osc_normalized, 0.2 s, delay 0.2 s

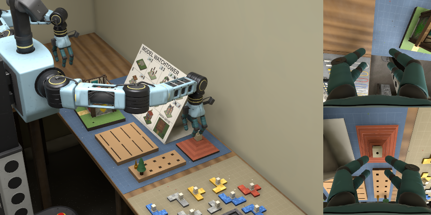R 566 -382 107, -1 0 -100, -7 -100 0, 34, tips 19 -25 131, 19 25 131, -19 25 131, -19 -25 131. L 330 318 190, 0 0 -100, 5 -100 0, 50, tips 19 33 131, 19 -33 131, -19 -33 131, -19 33 131. Base. Camera -499 -1705 1305, 48 69 -54, 83 -57 0

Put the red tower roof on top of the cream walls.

[0.000, 0.000, 0.000, 0.000, 0.000, 0.000, 0.38, 0.000, 0.000, 0.000, 0.000, 0.000, 0.000, 0.000, 0.000, 0.000, 0.000, 0.000, 0.000, 0.000, 0.000, 0.000, 0.000, 0.000, 0.000, 0.10, 0.000, 0.000, 0.000, 0.000, 0.000, 0.000, 0.000, 0.000, 0.000, 0.000, 0.000, 0.000, 0.000, 0.000, 0.000]
